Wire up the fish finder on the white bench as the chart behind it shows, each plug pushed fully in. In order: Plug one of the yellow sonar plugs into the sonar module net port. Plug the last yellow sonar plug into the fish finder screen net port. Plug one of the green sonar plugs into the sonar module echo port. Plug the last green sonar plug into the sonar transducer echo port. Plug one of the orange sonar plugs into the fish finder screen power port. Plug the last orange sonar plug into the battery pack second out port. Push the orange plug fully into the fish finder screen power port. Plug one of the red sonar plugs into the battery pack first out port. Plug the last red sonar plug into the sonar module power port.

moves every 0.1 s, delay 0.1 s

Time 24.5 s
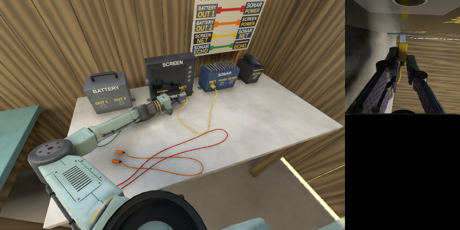C547 R511615398586500551499400503012e416588292 E483547

R496500511
R496500512
R496500511
hold
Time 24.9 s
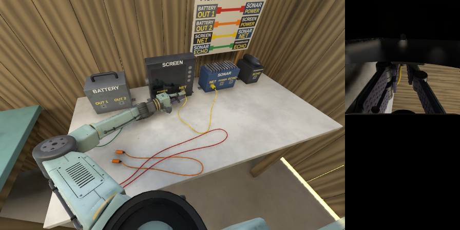C547 R511615401587500550499400503012e417587295 E483547

R498500505
R499500502
R499500500
R500500499
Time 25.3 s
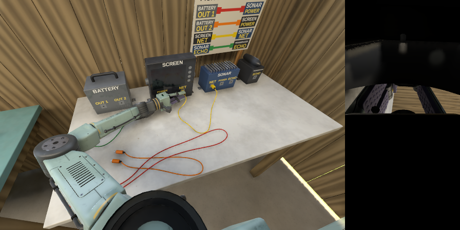C547 R511615400586500550499400503012e417587294 E483547

hold
hold
R499500499500500500520
hold
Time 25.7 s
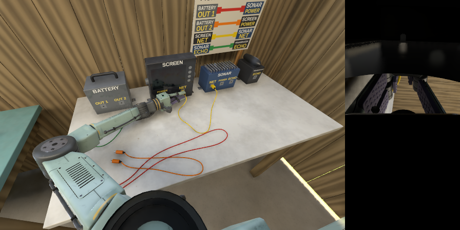C547 R511615400586500551499400503012e417587294 E483547

hold
hold
hold
hold
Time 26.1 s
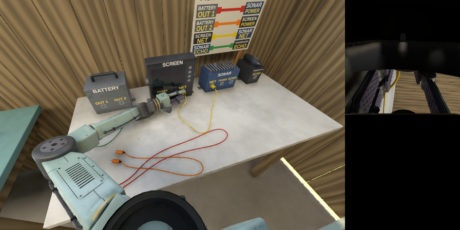C547 R511615400586500551499400503032e416587293 E483547

hold
R498500498
R494499495
R488496491
R484492487
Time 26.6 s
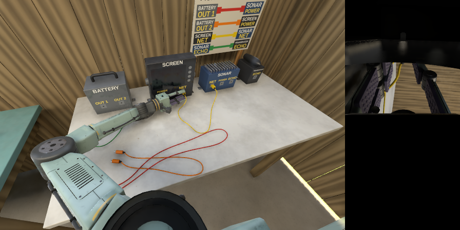C547 R509615399586500551499400503032e415587291 E483547

R480485484
R480479482500501500500
R480475477500504501500
R482477470500508502500
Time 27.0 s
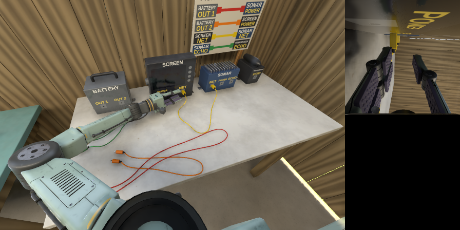C547 R501608392586501551499400503032e410578283 E483547

R482483460500514503500
R482490451499519505500
R482494444499522506500
R483496441500524506500
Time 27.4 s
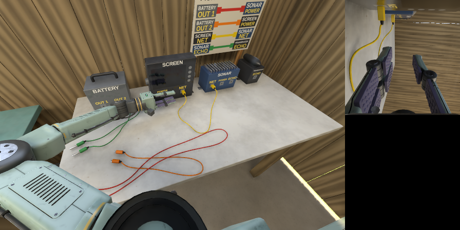C547 R494602375594506533506400503032e407563275 E483547

R481497440501528507500
R478497441501532509500
R476498442503536511500
R474499441504540512500
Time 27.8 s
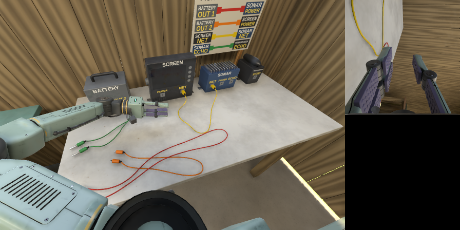C547 R485600350598517495517401498032e409552273 E483547

R472499444506543512500
R469499447508545512500
R466500453510546511500
R463501459512546510500
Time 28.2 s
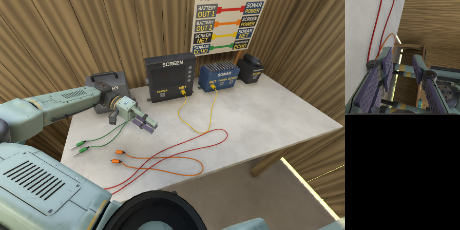C547 R475600330580533450526406478032e412546278 E483547

R460501465514548508500
R460502471515547506500
R459503478516547504500e509481495
R458503484517547502500e507479488
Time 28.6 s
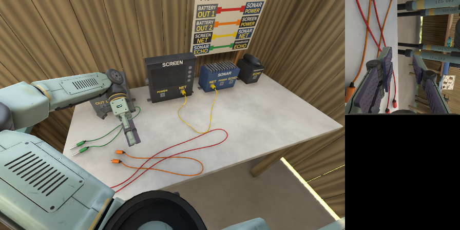C547 R457601313525556421508417444032e417538279 E483547

R459503492517547499500e501485481
R459503497516547496500e494492474
R459505501516548493500
R460505503514547491500
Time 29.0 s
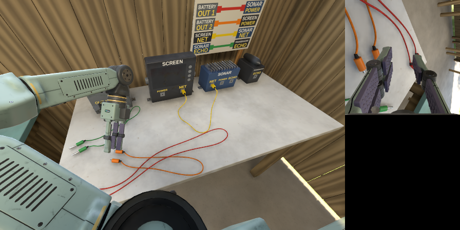C547 R440601310478574436465433435032e415533268 E483547

R462505506513547488500
R464505508511547487500
R467505510509546485500
R469505511507546484500
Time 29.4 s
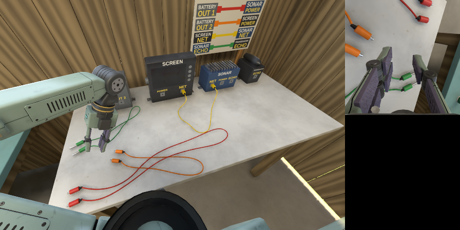C547 R425603313461588471419453464032e408540247 E483547

R469504512504547483500
R470504511501546483500
R471505511498546483500
R473506510496545484500
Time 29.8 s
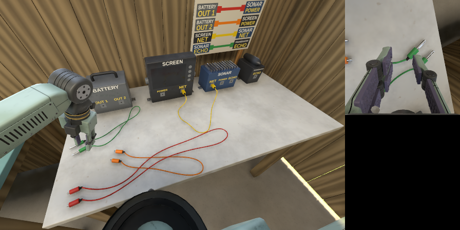C547 R412605317475597497405476523032e405553231 E483547

R477507509494541486500
R483508506493535489500e497508508
R490507504494526493500e500494508
R495505502497515497500e501492505
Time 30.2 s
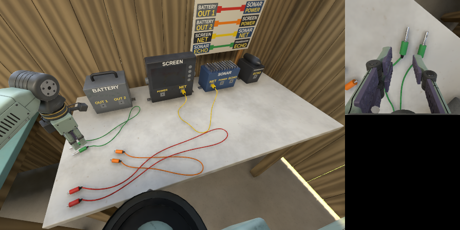C547 R404608320492600498426496567032e404558232 E483547

R498503501499507499500
hold
hold
R500500499500500500500
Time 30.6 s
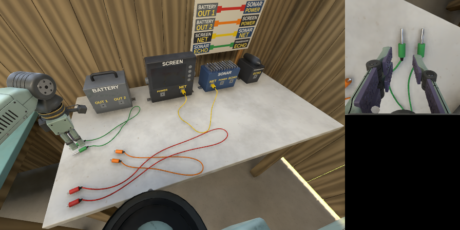C547 R403609321495600496436500577032e404556233 E483547

hold
R500500500
hold
R501504501
R503509501
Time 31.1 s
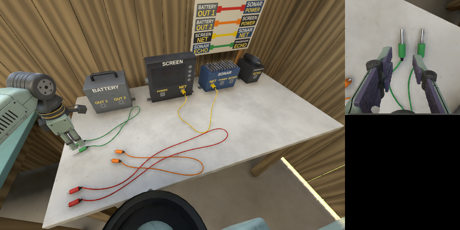C547 R403609321495600496436500577032e404557233 E483547

R505517502
R506522503
R505523503
R503520502
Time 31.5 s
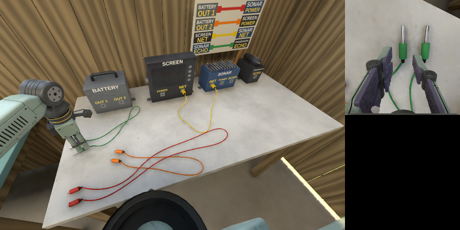C547 R405617322495600496436500577032e403560234 E483547

R501513501
R501507500
R500503500
R500501500
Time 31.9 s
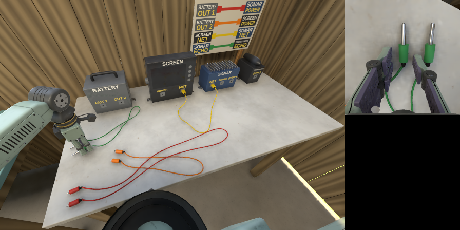C547 R405621322495600496436500577032e403562234 E483547

hold
R500500500500499500468
hold
R500500500
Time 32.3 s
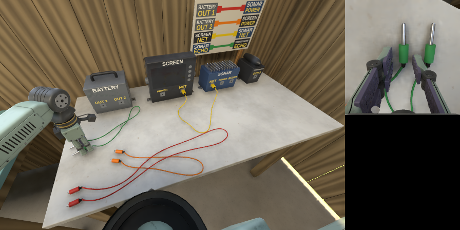C547 R405621322495600496435500576025e403562234 E483547

hold
hold
hold
hold
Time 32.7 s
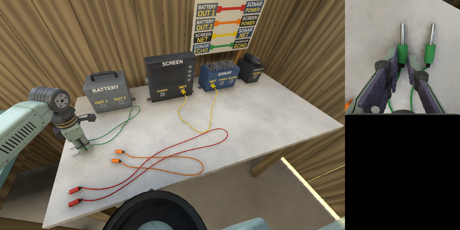C547 R405621322495600496435500576014e403562234 E483547

hold
R500498500
R500491500
R500484500
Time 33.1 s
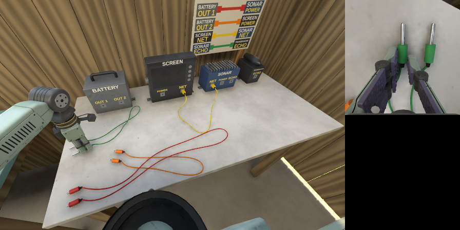C547 R405620322495600496435500576014e403561234 E483547

R500479500
R500480500
R500487500
hold
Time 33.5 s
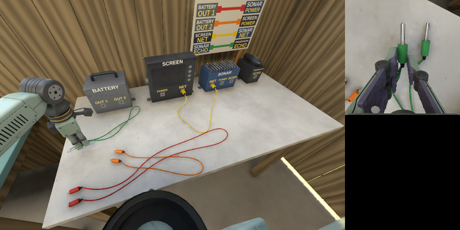C547 R405613322495600496435500576014e403558234 E483547

hold
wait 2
R501497497
R502494492
R505488484
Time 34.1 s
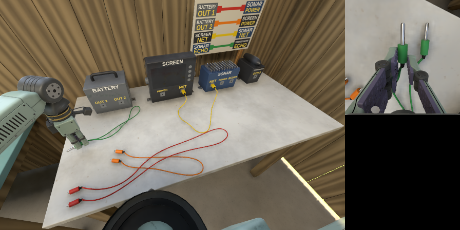C547 R405612321495600496435500576014e404557233 E483547

R507483479
R508480476
R507481476
R505486482
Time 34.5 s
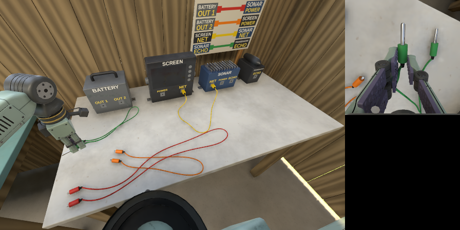C547 R408606314494600496435499576014e406555226 E483547

R504491488
R502496495
hold
hold
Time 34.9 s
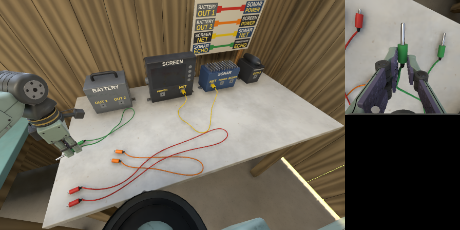C547 R410602308494600496435499576014e407553221 E483547

R500500500
hold
B501497500
B503493500
B506487500
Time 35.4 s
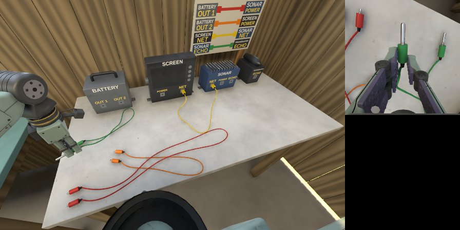C547 R410602308495600496435500576014e407553222 E483547

B508482500
B511477500
B513472500
B516468501
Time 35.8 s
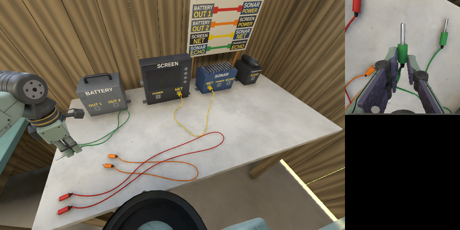C547 R410602308495600496435500576014e408553222 E483547

B517465501
B518462501
B519459500
B520457500
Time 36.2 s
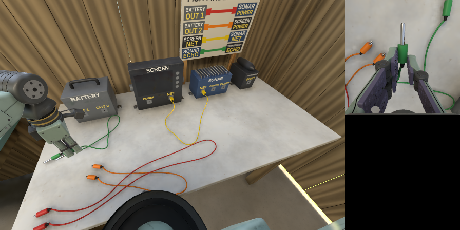C547 R410602308495600496435500576014e406553220 E483547

B521455500
B521455501
B522455501
B521456501
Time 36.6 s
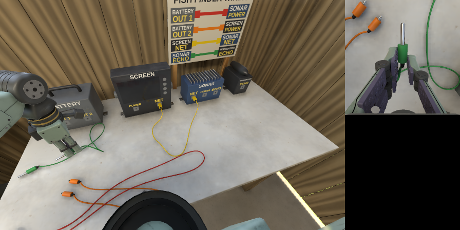C547 R409602308495600496435500576014e405553220 E483547

B521456500
B519459500
B518462501
B517465501
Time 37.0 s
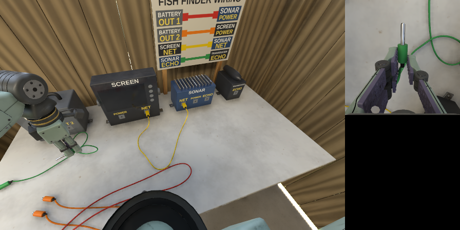C547 R409602308495600496435500576014e407553221 E483547

B515469500
B513473500
B511477500
B509481501
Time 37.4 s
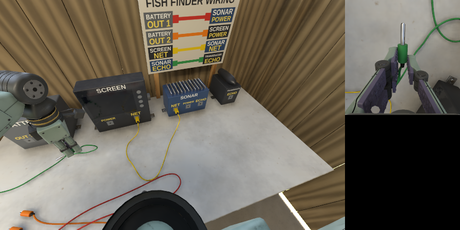C547 R409602308495600496435500576014e406553221 E483547

B506487500
B503493500
hold
hold
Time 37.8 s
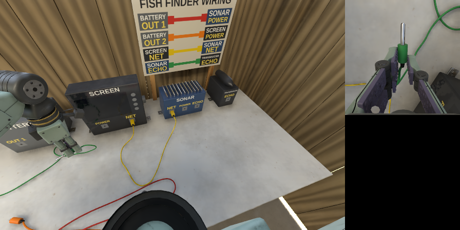C547 R409602308495600496435500576014e407553221 E483547

hold
hold
hold
R506500502500502500500
R513499504500506500500
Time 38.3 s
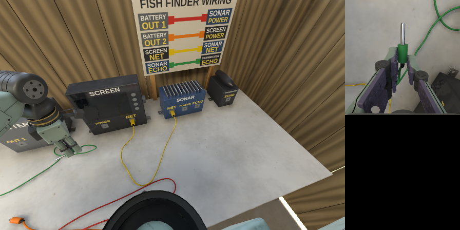C547 R410602308495600496436500577014e407553222 E483547

R526498509500511500500
R537497512500516500500
R549496516500521500500
R556496518500524500500
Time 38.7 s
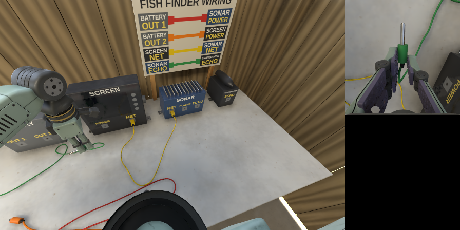C547 R424600313493600497454499589014e406551228 E483547

R559496519500525499500
R560497520500525499500
R559498519500525499500
R559499519500525499500
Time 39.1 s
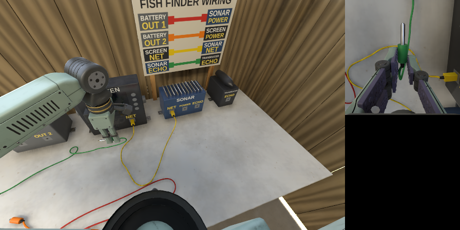C547 R449599321492600499488500599014e405549246 E483547

R558500519500525499500
R559501520500525499500
R558502519500525499500
R559503520500525499500
